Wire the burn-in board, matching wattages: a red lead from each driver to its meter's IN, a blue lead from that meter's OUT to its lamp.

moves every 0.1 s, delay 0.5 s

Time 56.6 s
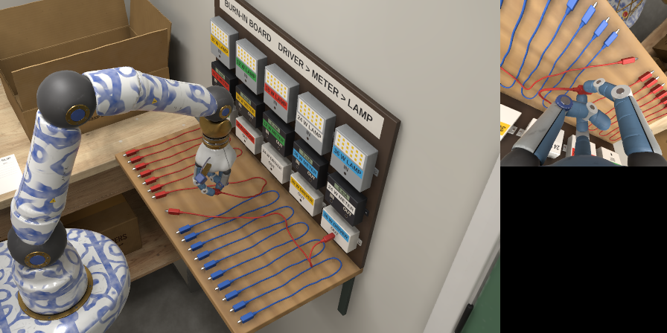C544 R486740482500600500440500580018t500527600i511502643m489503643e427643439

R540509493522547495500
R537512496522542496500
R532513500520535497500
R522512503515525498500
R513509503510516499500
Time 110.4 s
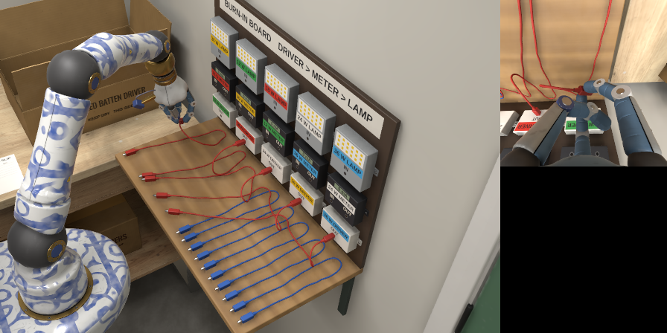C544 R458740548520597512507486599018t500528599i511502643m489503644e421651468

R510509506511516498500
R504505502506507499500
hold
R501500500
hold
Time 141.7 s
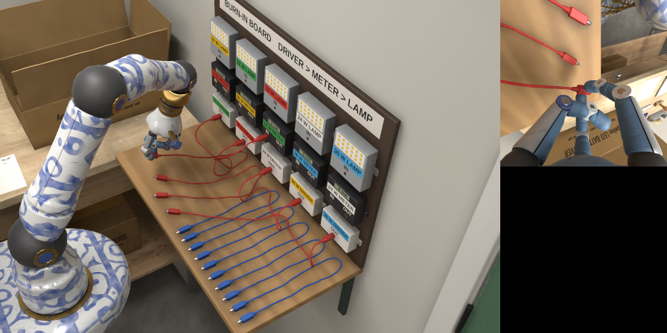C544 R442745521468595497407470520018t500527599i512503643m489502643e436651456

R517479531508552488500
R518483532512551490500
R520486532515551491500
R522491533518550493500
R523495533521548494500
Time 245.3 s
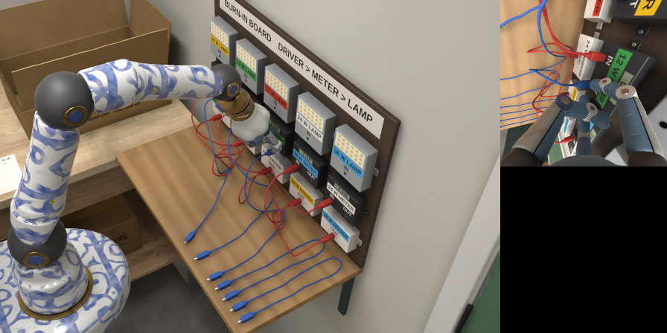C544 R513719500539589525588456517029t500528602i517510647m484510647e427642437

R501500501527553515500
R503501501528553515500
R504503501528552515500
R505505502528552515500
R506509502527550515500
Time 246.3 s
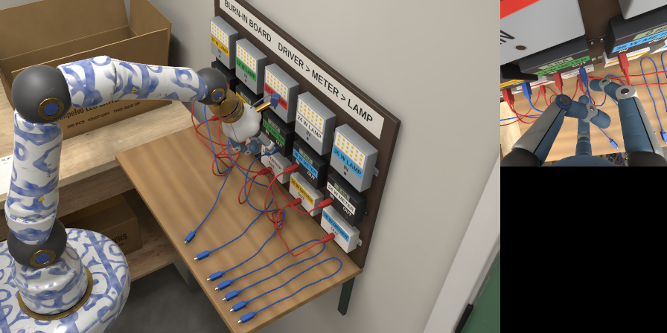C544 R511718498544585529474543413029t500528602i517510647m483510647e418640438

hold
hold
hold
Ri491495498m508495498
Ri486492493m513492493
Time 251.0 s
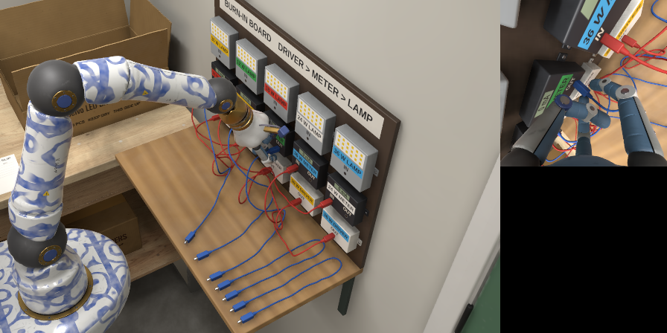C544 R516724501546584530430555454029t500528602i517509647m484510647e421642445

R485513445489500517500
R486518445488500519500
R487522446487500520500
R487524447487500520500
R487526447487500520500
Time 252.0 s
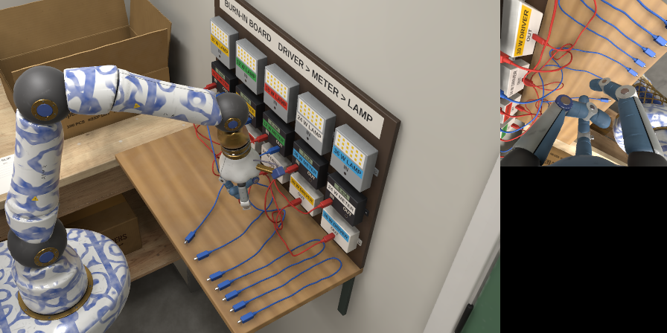C544 R501726461510599507417512446029t500528602i517509647m484510647e420640438

R490525480490500514500
R492518488493500510500
R495510495496500506500
hold
hold
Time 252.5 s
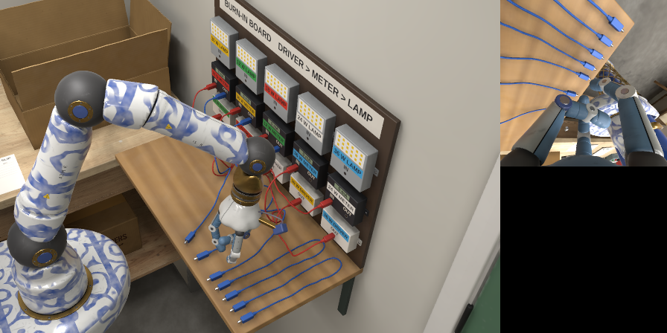C544 R494742436477596485420473447029t500528602i517509647m484510647e435646443

hold
R506510504
R512520507500501500500
R512523507500502500500
R508518504
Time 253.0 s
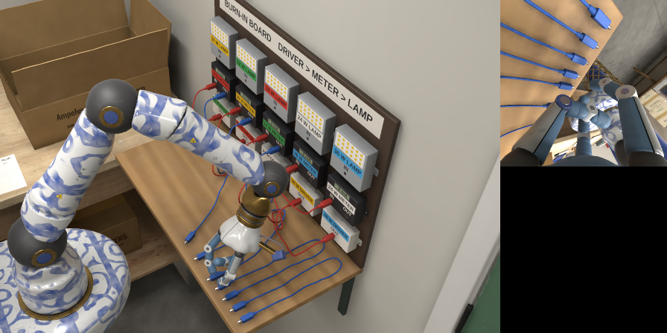C544 R490750430462589475426454451029t500528602i517509647m484510647e444652447

R503513502
R501509501500500499500
hold
R500501500
hold
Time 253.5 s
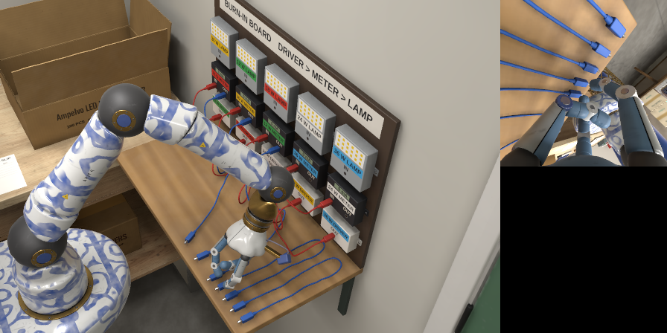C544 R493756432461589475425454452029t500528602i517509647m484510647e449657450

hold
Ri494497501m506496501
Ri487493493m513492493
Ri487493493m513492493
Ri487493492m513493492
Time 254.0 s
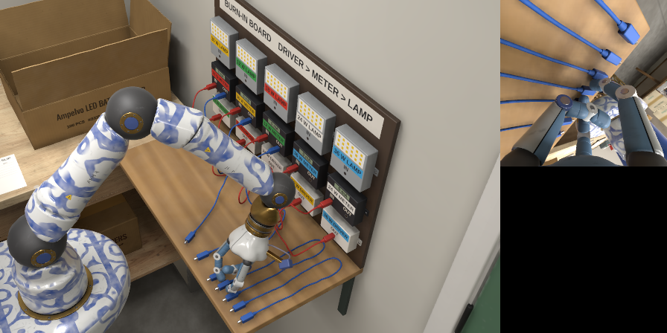C544 R494760432462589475425455452029t500528603i517509647m484510647e451659451

Ri485496492m514496492
Ri485498492m515498492
Rt500500498i485499492
hold
hold
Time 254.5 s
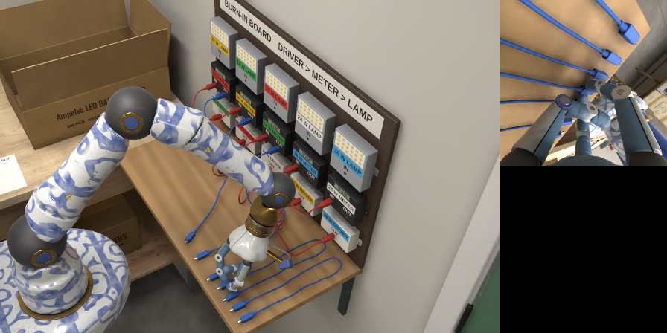C544 R494760432462589475425455452020t500528602i512504645m489504645e451659451

hold
R500493500501499500500
R501485501503495500500
R502475503507487499500
R503469505512478499500
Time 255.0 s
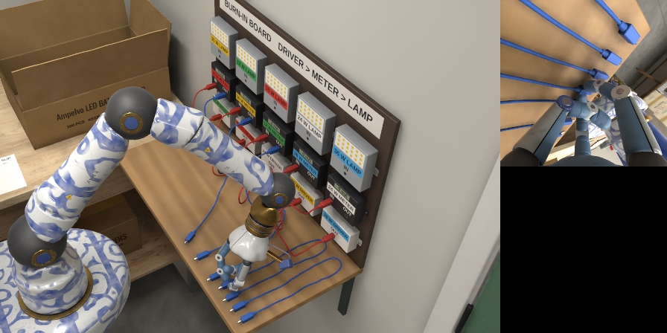C544 R494760432462589475425455452018t500528601i511502644m489502644e451659451

R505467508517467498500
R508467510520458496500
R510468514520453495500
R511470516518451493500
R513473517516450492500
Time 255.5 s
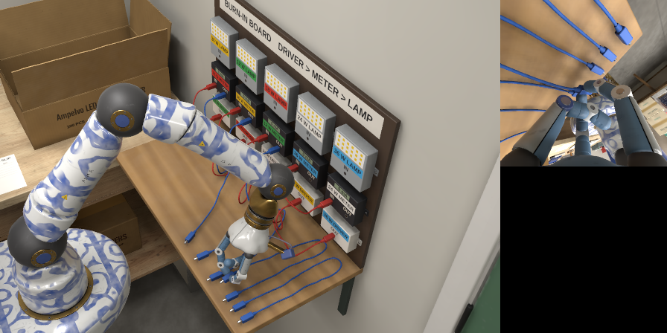C544 R495755433465591477429458444018t500528601i511502644m489502644e447655449

R514475518514450490500
R516477520511449488500
R517479521509449487500
R518481522506449485500
R519483523504450483500
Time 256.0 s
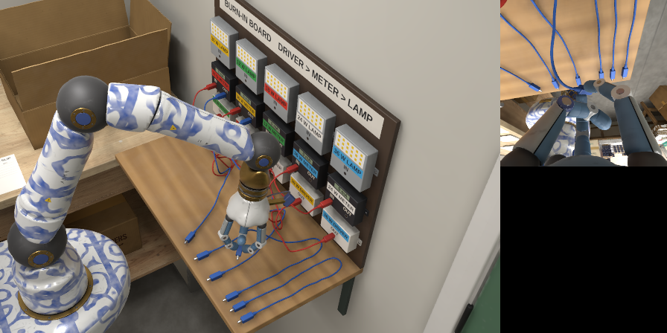C544 R500737441487599490496490401018t500528600i511502644m489502644e434645439

R520486524501451482500
R521488524498451480500
R522492524496451479500
R523496524494453478500
R524501523493459478500
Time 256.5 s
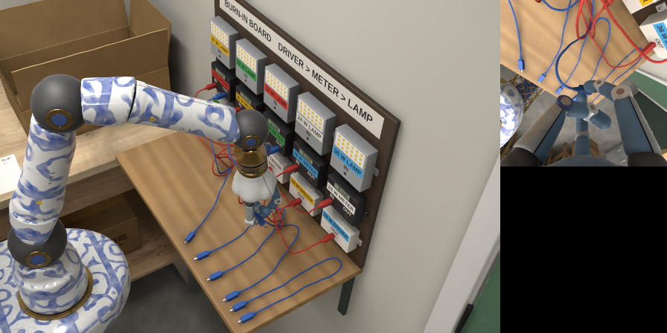C544 R510726452512599507576496436018t500528601i511502644m489502644e426642434

R524506521493465480500
R518508515494475485500
R512507509496484490500
R505504503498492494500
hold
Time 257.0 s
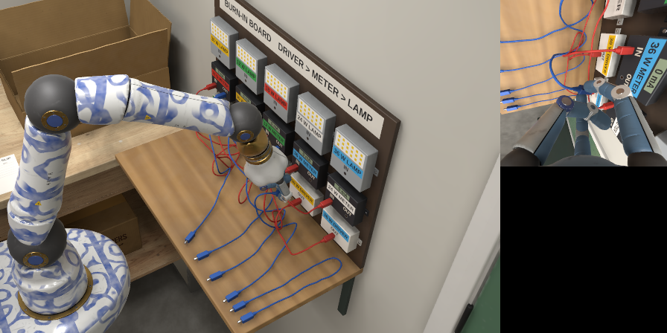C544 R522721465534592522591462515018t500528600i511502644m489502644e424641433

R500500500
hold
hold
hold
R505500503501501500500
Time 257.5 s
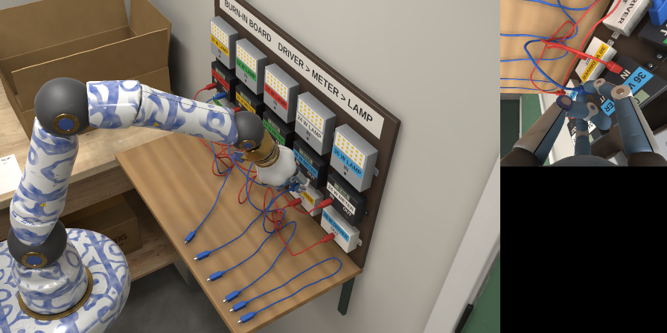C544 R529724471544586528572448547018t500528601i511502644m489502644e428642433

R510500506502501499500
R511501507
R509501506499500499500
R507500506493500496500
R506500506490501493500
R505501505498501497500
R506501502508500505500
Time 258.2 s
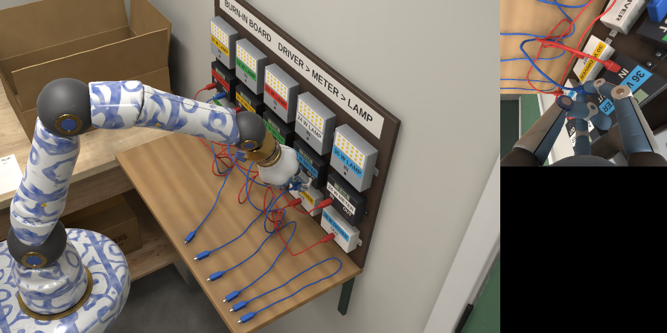C544 R531724472544585529572447545018t500528600i511502644m489502644e429643433

R507501499515500509500
R506501500515500509500
R503500502504500502500
R502501503493499495500
R501501504492499494500
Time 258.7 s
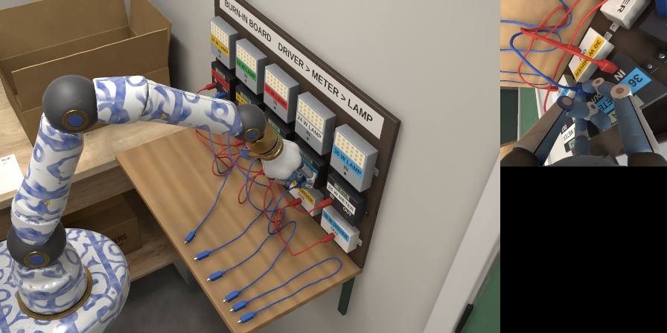C544 R533724475549584522569447549018t500528601i511500642m489499642e431643436

hold
hold
hold
Rt500500501i504504500m495504500
Rt500499498i506503499m494504499
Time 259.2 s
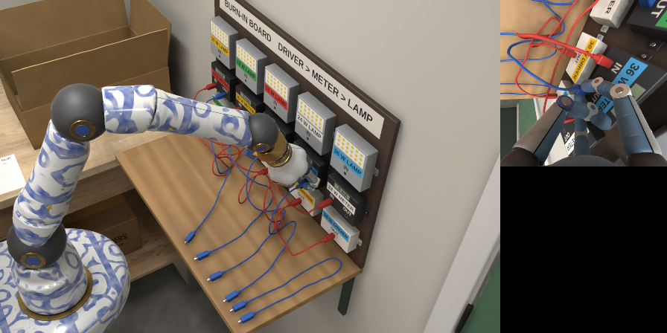C544 R534724474542585533574447542018t500528600i511498642m489499642e434644433

Ri506504499m494504499
Ri507503499m494504499
Ri505506503m495506503
Rt500500501i500506504m500505504
Ri496504502m504503502
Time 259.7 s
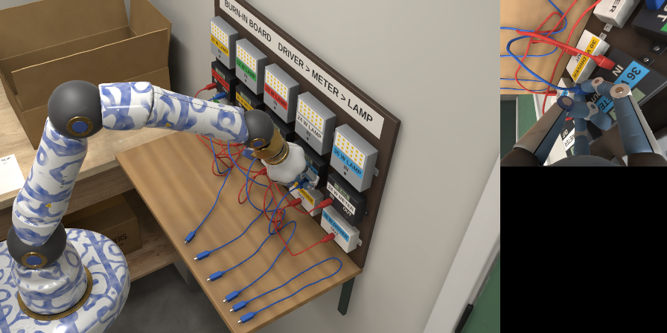C544 R534724474545584529571446545019t500528601i512498641m488499642e433644434

Rt500500501i496502502m503502502
Rt500501502i499502503m501501503
Rt500501502m500501502
Rt500501502i500502503m500502502
Ri501503503m500503502
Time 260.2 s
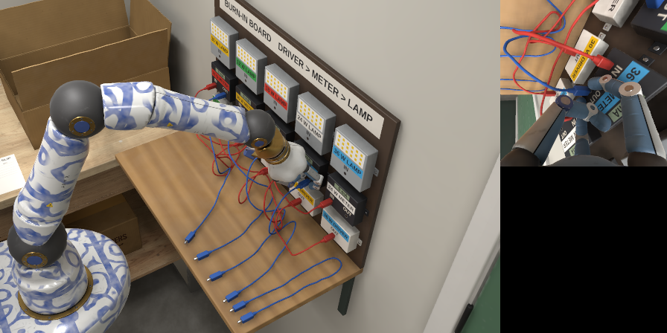C544 R535724475545584529571446545030t500527599i520505642m480506643e433644434

R500499500499501501500i501504503
R497495498498503505500i501505501m499504501
R493490497499507510500i501506499
R490486496506519511500i502505498m499500499
R490485495514532511500i500499498m500498499
R489487495520543512500i499496499
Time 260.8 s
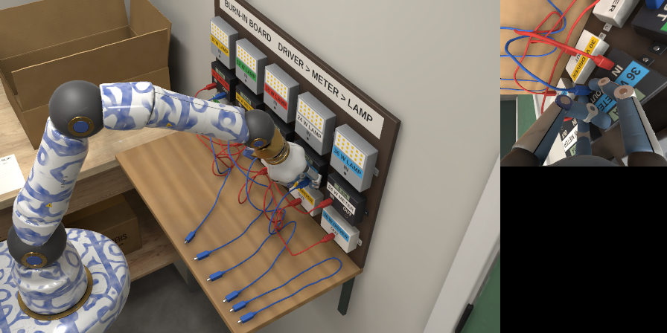C544 R535724475545584529571446545028t500529602i517508647m483509647e433644434

R488491494524550513500i499496500
R489494495526553514500
R491496496527553514500
R496498498527553515500
R499499499527553515500
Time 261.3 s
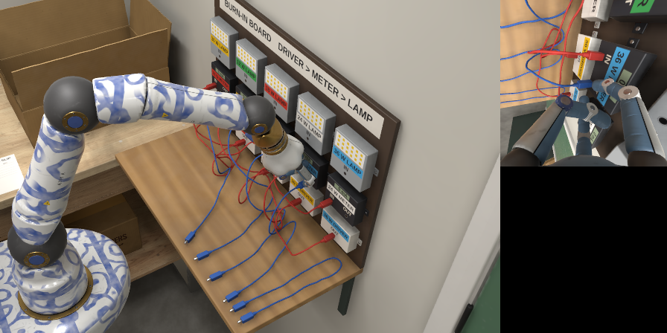C544 R531719473539588525587456520032t500529602i518514647m483511647e431643436

R501501500527553515500
R503502501527553515500
R505503502528552515500
R506506503528551515500
R506510503527549515500
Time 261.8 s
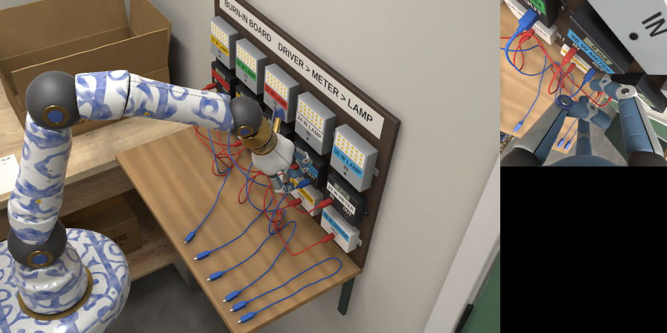C544 R526716471542587528561496421030t500529602i517510646m483510647e424641436

R507512503525544514500
R507514503520536511500
R506514502514526508500
R503509502507514504500
R501503500503505501500
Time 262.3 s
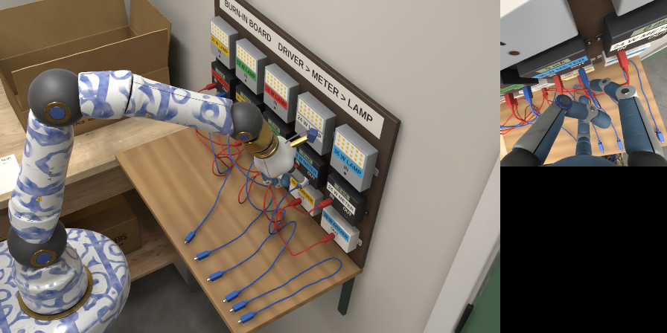C544 R528718471544585529478541412030t500529602i517510646m483510647e424641438

hold
hold
Ri494496500m507496500
Ri487492493m514492493
Ri486492492m514492492
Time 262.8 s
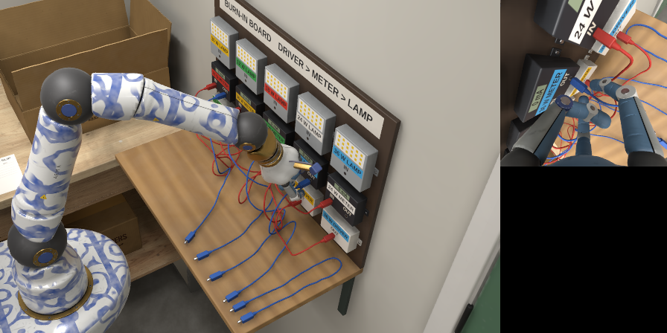C544 R531724473545584529429554455030t500529602i517510646m483510647e428643441

Ri487492492m513492492
Ri486494491m513493491
Ri486495491m514494491
Rt500499498
Rt500499497i487497492m514496492
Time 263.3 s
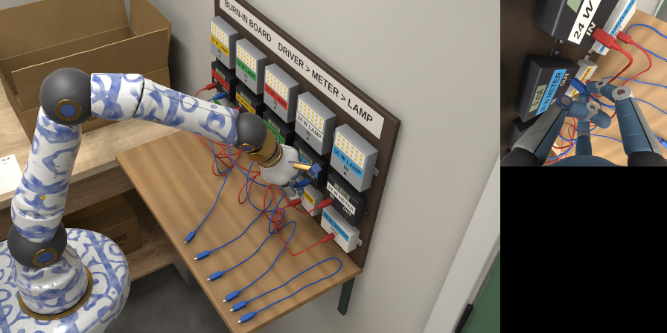C544 R531724473546584530429555455019t500529602i510505644m490506645e428643441

hold
hold
hold
R503499502
R504499504499500499500
R506499505
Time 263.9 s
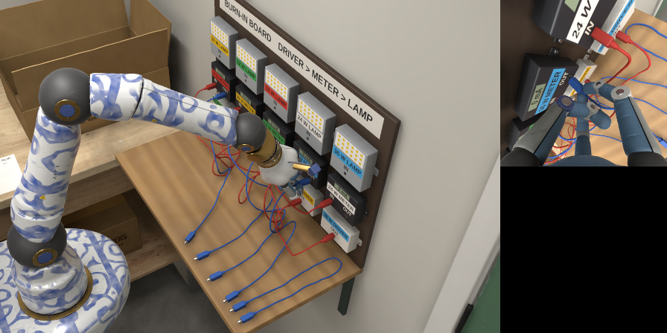C544 R531724472545584530429554455015t500528600i509503642m491503643e427643441

R508499506
R510500507
R510500508m511493494
R508501506t500500499i489493493m511492493
R504502504
hold
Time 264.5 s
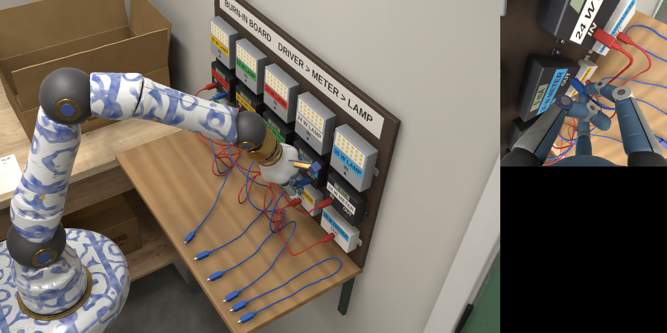C544 R531724473546584529429554454016t500528599i509505642m492505643e428643442

R503500503t500500501
R503500503t500500502
hold
Rt500500502i504502499m496502499
Rt500501502i506504499m494504499
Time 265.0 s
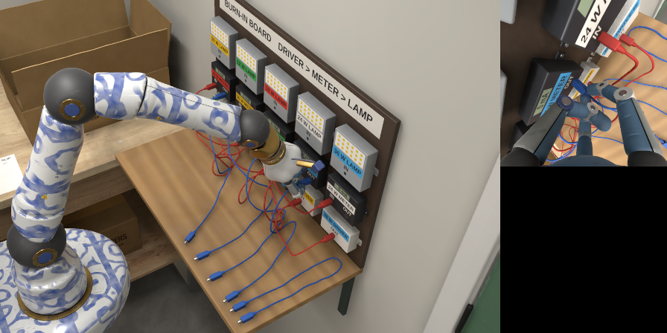C544 R533724474546584529429554455019t500528598i509508643m491509644e429644442

Rt500500501i506504499m494504499
Rt500500498i507502499m493503499
Ri508503499m495502500
Ri503500502m498499502
Ri497496502m501497502
Ri494495501m502496502
Rt500500501i496496502m501498502
Ri499499502m500499502
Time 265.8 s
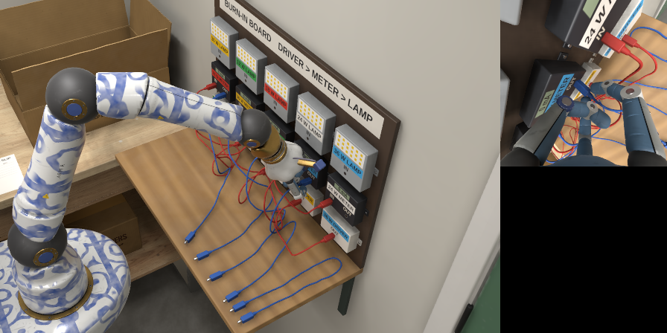C544 R534724475546584529430555455028t500528602i515512642m486512642e429644443

Rt500500502i501500503
Rt500500502
hold
R499499499
R496492497
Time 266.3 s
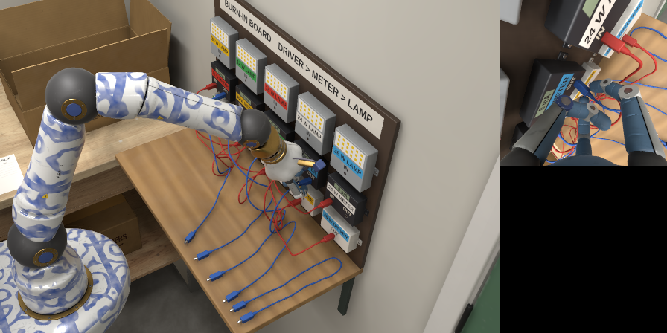C544 R534724475546584529430555455028t500528600i515509643m483510645e429644443

R492485493500499501500
R485482484498499504500
R479484472496500507500
R474495459492500512500
R472508449489500516500
R473519446487500520500
R474525446486500522500
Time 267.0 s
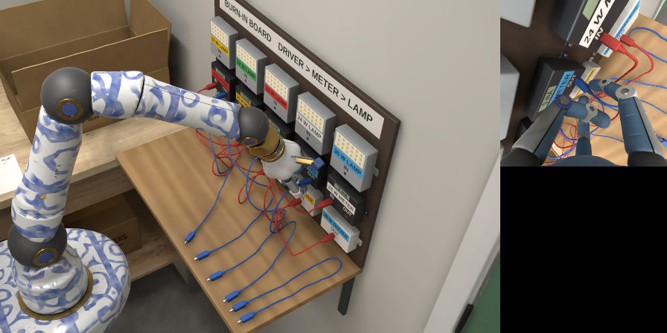C544 R532721473546584529430554454029t500528602i516509646m483510646e427643441

R475529448485500523500e525509503
R476533449484500524500e529512504
R476536451484500524500
R476538454485500523500
R479536463486500522500
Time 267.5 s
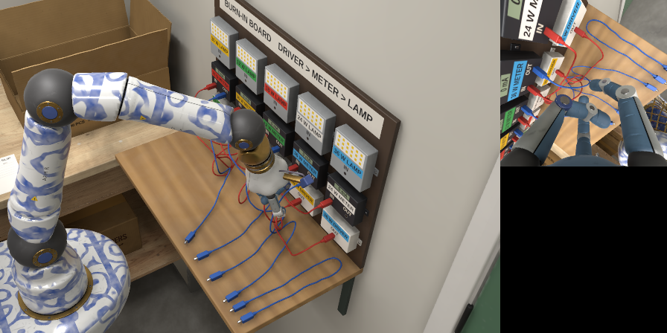C544 R520720455530593519422536449029t500528602i516509646m483510646e424641437

R483533472486500521500
R488527482488499518500
R491519490491500513500
R494510495495500506500
R497504498498500502500
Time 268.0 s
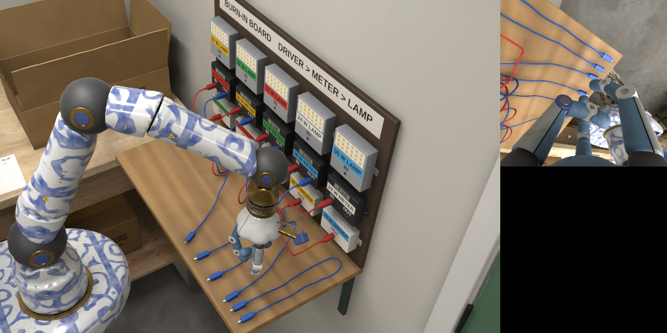C544 R505738426488599491418485445029t500528602i516509646m483510646e437647440

hold
hold
R507510504
R512520507500501500500
R512523507500502500500
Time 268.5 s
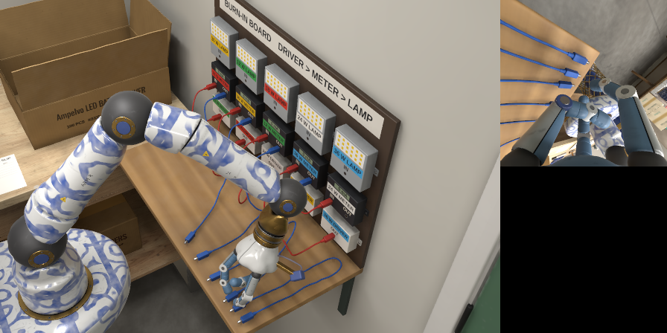C544 R499750417463589475426455451028t500528602i516509646m483510646e450656445

R507519504
R503513502
R502509501
hold
R500501500
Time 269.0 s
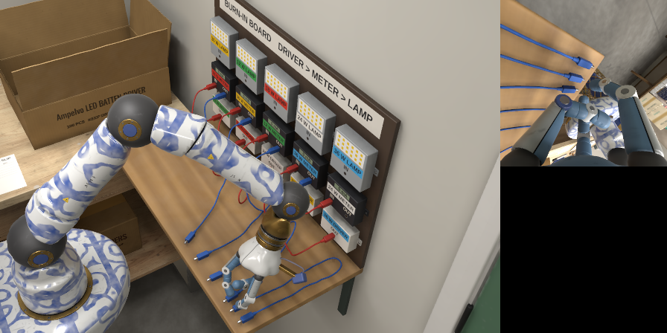C544 R501754418462589475426454451029t500528602i516509646m483510646e454660446

hold
R500500500
Ri494496500m506496500
Ri487493493m513492493
Ri487493493m513492493
